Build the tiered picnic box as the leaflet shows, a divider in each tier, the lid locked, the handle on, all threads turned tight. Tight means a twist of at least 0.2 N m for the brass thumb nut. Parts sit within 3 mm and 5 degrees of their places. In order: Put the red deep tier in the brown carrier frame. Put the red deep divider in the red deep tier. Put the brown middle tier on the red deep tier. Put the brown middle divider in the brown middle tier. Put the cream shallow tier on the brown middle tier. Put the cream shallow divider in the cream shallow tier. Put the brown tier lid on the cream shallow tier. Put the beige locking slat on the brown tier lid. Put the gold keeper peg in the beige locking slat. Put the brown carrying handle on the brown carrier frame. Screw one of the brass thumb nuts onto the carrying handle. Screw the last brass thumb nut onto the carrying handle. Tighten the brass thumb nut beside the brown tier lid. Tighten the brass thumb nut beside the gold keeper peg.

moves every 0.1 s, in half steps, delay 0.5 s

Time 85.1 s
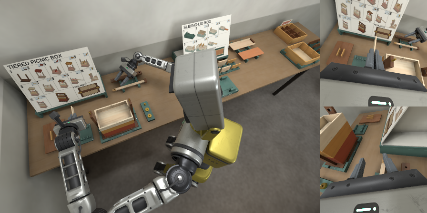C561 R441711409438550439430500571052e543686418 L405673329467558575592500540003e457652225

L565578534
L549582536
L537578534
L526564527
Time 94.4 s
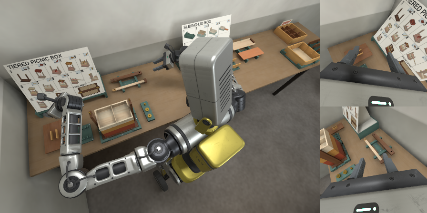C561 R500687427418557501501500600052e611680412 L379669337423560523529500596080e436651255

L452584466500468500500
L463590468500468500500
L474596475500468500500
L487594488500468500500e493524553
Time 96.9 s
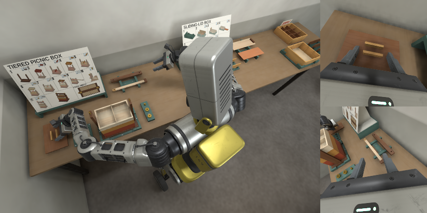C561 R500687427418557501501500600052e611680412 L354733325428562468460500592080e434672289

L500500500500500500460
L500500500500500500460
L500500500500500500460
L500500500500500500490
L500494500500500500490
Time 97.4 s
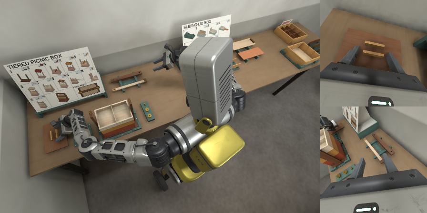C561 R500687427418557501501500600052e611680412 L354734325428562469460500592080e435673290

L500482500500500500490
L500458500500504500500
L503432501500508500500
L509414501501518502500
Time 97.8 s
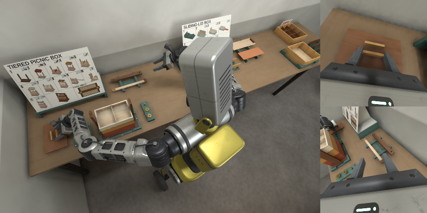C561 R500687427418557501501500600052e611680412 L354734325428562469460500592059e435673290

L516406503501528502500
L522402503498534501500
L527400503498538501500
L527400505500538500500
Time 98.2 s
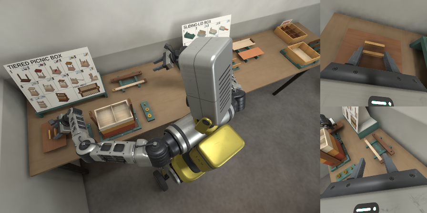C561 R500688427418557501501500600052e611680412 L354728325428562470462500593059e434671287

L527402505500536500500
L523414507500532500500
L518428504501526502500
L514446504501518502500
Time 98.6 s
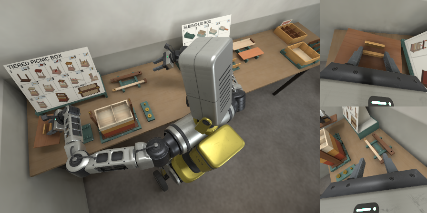C561 R500687427418557501501500600052e611680412 L358708326423562486483500599059e432661272

L510466503500512500500
L503482503
L501494502
L500498500
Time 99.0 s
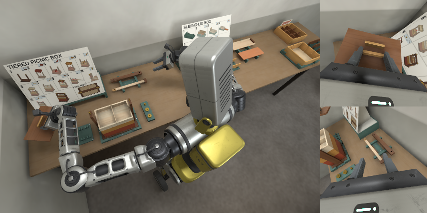C561 R500687427418557501501500600052e611680412 L364688327422562507508500600059e435655258

hold
hold
B498500505
B494500519
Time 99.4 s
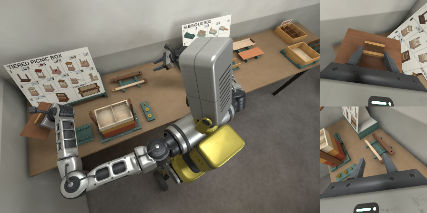C561 R500688427418557501501500600052e611680412 L365682327423562512516500599059e436653254

R499500498 L501498496 B488500536
R499498496 B484499548
R499498496 B483499548
B487500537
B494500518
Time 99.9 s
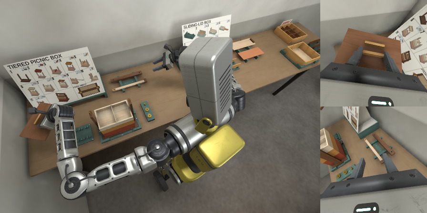C561 R499688426418557500500500600052e611680412 L365682325422562511515500599059e437653253

R501502504 L500500506
hold
hold
L499498496
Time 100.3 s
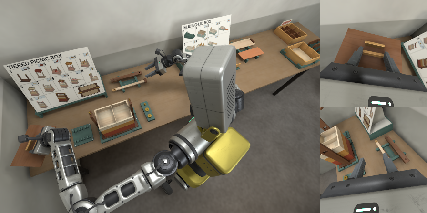C561 R488687412419557490488500599052e600680413 L368682296422562502502500600059e448653233

hold
hold
L509494507500504500500
L518486515500508500500
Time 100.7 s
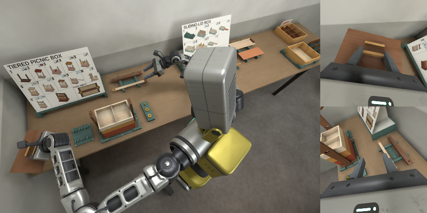C561 R485688409419557488485500599052e598680413 L369682289422562500499500600059e451653229

L533472527501516502500
L550462540500524500500
L563452548500530500500
L572446553500534500500
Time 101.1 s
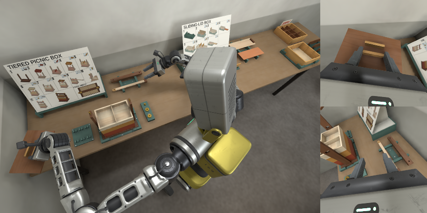C561 R485688409419557488485500599052e598680413 L369682289422562500499500600059e451653229

L575448552500536500500
L580450553500536500500
L583456556500536500500
L584462559501536502500
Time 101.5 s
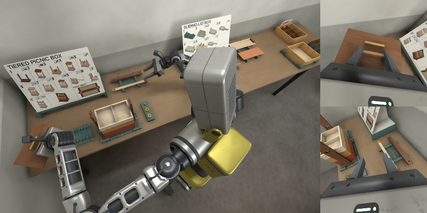C561 R485688409419557488485500599052e598680413 L378675296423562511514500599059e452652227

L588470563501536502500
L588474564500536500500
L589478566500536500500
L589484566500536500500
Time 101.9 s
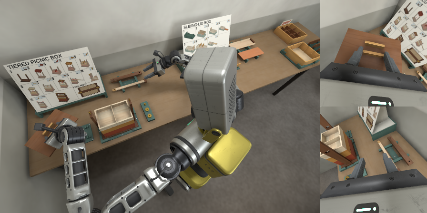C561 R485688409419557488485500599052e598680413 L395664307428562531540500592059e454651224

L587490567500536500500e486490526
L586496563500536500500e484490527
L582508558502536499500
L575524550502532499500
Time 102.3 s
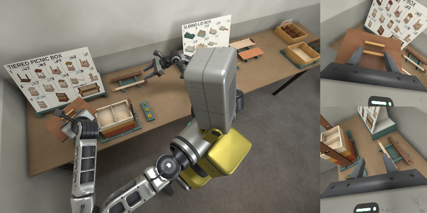C561 R485688409419557488485500599052e598680413 L414658321439562549563500578059e453650226

L559530536500526500500
L544530523500520500500
L530524513500512500500
L517516505500506500500
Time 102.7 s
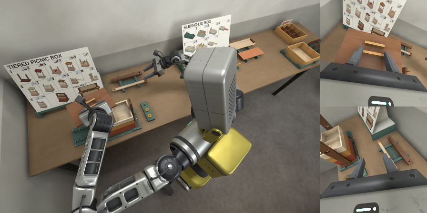C561 R485688409419557488485500599052e598680413 L433657335454562564582501558059e449649232

hold
L500502500
L500500500
hold
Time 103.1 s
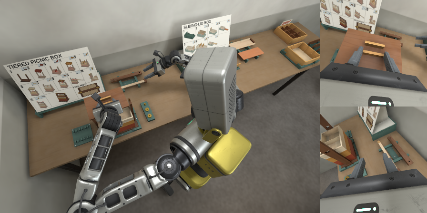C561 R485688409419557488485500599052e598680413 L445663342467562571591500542059e447650236

L500500500
L499508498
L499520498
L499530498
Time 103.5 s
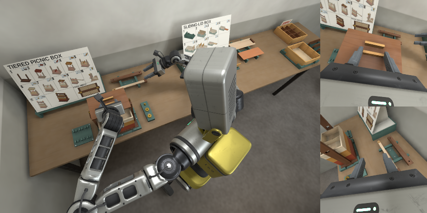C561 R485688409419557488485500599052e598680413 L446665342468562572591500541059e447651236

L502536499
L502540499
L500540500
L500546500
L500552500
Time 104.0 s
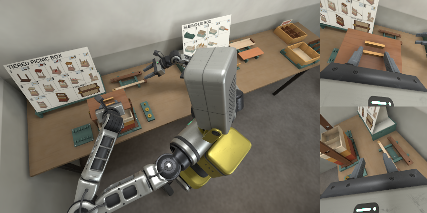C561 R485688409419557488485500599052e598680413 L446667342468562572591500541059e448651235

L502554499
L502550499
L500538500
L500522500
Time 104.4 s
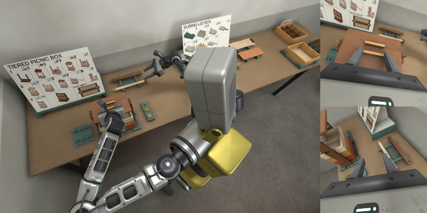C561 R485688409419557488485500599052e598680413 L446676342468562572591500541059e448653233

L500510500
hold
hold
hold
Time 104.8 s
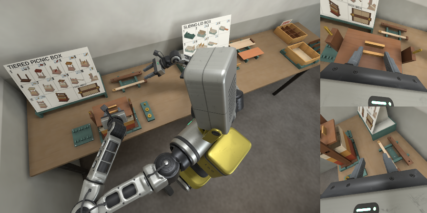C561 R485688409419557488485500599052e598680413 L446687342468562572591500541059e449656232

L502502499
L502506499
L500510500
L500510500
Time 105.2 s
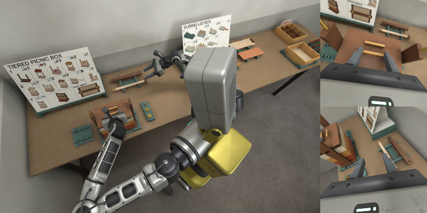C561 R485688409419557488485500599052e598680413 L446691342468562572591500541059e449657232

L500510500
L500506500
hold
L499502498500500500500
hold
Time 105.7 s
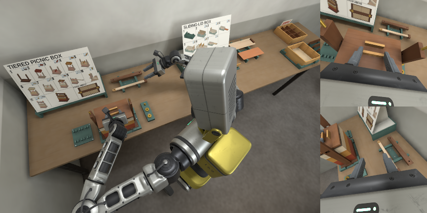C561 R485688409419557488485500599052e598680413 L446692342468562572591501541059e449657232

hold
L500502500500500500513
hold
hold
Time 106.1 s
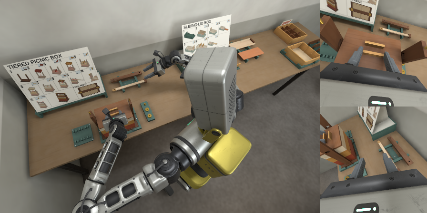C561 R485688409419557488485500599052e598680413 L446693342468562572591500541059e449658232

hold
R501504504 L501494497
R502514512500496500500 L504484492
R502532525499492498500 L505468490
R506552540501490497500 L504454488500502500500
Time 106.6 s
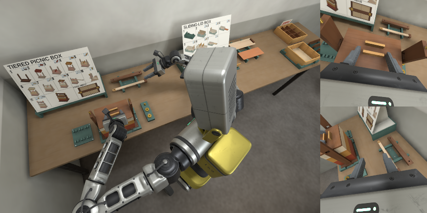C561 R485688409419557488485500599052e598680413 L446694342468562572591500541072e449658232

R508570552501486497500 L494444496502506499460
R508580561501482497500 L477434508503512501500
R507584563501482497500 L472430516505518502500
R507582563501482497500 L481432517505522502500
R508572554503484497500 L497440510505520502500
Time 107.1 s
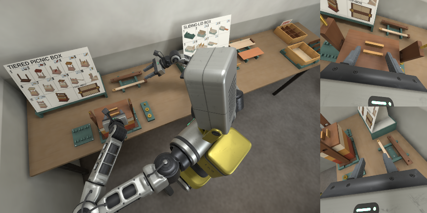C561 R486691412420558485482501598052e598681412 L447690341468562572591500541072e450656231

R505556545503488497500 L517448500504516501500
R503542533501492497500 L523460492503510501500
R503526522502494499500 L520476491503506501500
R502514512502496499500 L513490495
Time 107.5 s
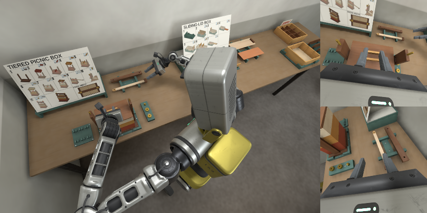C561 R487705423423559477472500596052e596685410 L444678341473561575594500535032e451654229

hold
R501502502 L500500500
hold
hold
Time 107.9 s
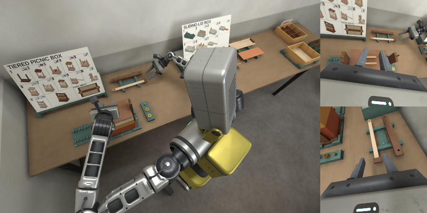C561 R489721434427561469461501592052e587687409 L445665342483558580598500521032e451652229

hold
R497508499
R492516496
R487528494
R485536493500502500500
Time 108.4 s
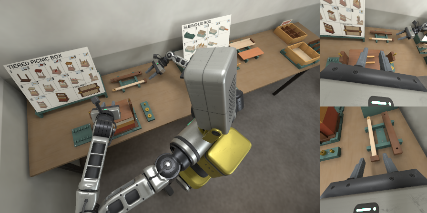C561 R489722436428561468459500591052e585686409 L447664342484557581598500520032e451652228

R485538493
R487532494
R490522495
R492514496
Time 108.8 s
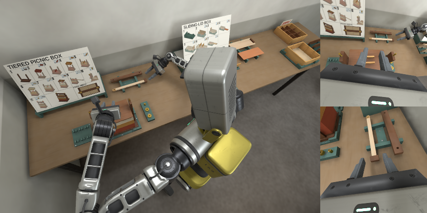C561 R488725436428561468459500591052e585687409 L447664342484557581598500520032e451652228

R497508499
hold
R500500500
hold
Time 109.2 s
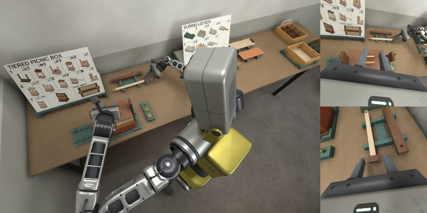C561 R485732434428561469460500592052e581689407 L447664342484557580598500520032e451652228

R500500500500500500460
R500500500500500500460
R500500500500500500466
hold
R500498500
